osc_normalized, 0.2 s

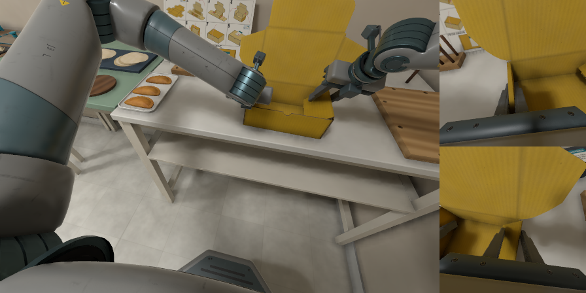R 682 -198 65, 54 14 -83, 4 -99 -14, 43. L 690 29 28, 77 -4 -63, -4 -100 0, 10. Base. Camera 126 17 410, 62 15 -77, 23 -97 0

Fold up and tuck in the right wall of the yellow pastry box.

[0.022, -0.031, -0.039, -0.107, -0.258, -0.083, 0.48, 0.000, 0.000, 0.000, 0.000, 0.000, 0.000, 0.86, 0.000, 0.000, 0.000]
